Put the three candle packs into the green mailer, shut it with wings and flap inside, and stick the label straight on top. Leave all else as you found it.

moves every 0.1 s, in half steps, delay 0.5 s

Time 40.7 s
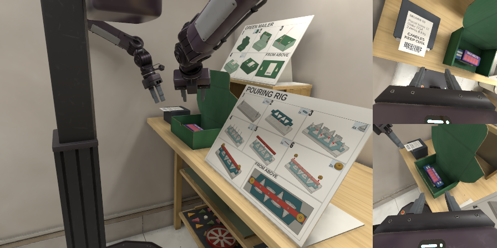C516 R507540450509572569600492495050e530469333 L468560532539592491557468424050e376463523

hold
R508502501
hold
hold
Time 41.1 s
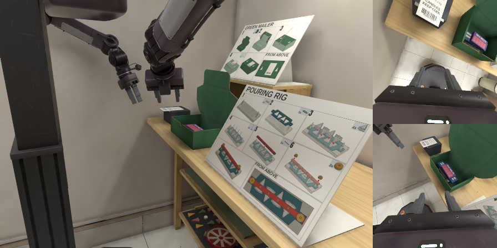C516 R488540444506571570600492500050e516469328 L444560524540592493561468427050e353463510

hold
R510494499503498508500 L514498500505506495500
R533492506504496518500 L544498511509514489500
R564488515504496530500 L579498523514524482500
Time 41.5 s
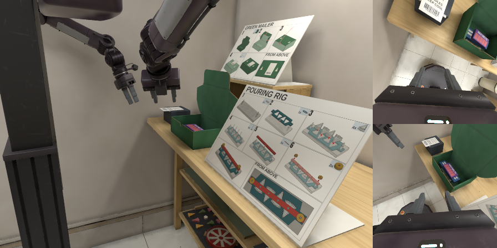C516 R487541444505572570600492501050e515469327 L443560523539592493562468428050e351463508

R585482520499494538500 L606496530519534476500
R596476527491496541500 L619492532523540473500e556546530
R599474535482498538500 L619486534525544471500e563550525
R597478541473502529500 L615478537523546473500e572544530
